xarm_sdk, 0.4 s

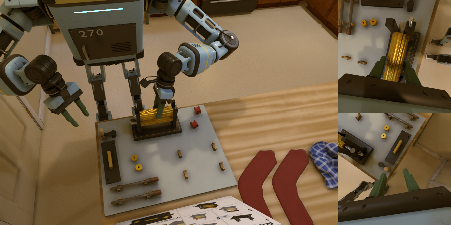R 438 -130 180, 30 31 -90, 71 -70 0, 44. L 418 156 118, 26 -27 -93, -96 -1 -27, 46. Base. Camera 971 38 872, -57 17 -80, 24 97 4
right.set_servo_cartesian([438.0, -130.2, 179.6, -180.0, -25.7, 45.3])
right.set_gripper_position(337)
left.set_servo_cartesian([418.3, 156.3, 117.5, -163.6, -15.3, -93.9])
left.set_gripper_position(354)
base.move(0.0, 0.0, 0.0)

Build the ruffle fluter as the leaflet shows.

right.set_servo_cartesian([438.1, -130.3, 179.7, -180.0, -25.7, 45.3])
left.set_servo_cartesian([414.4, 177.1, 166.1, -164.6, -17.5, -83.1])
left.set_gripper_position(326)
base.move(0.0, 0.1, 0.0)
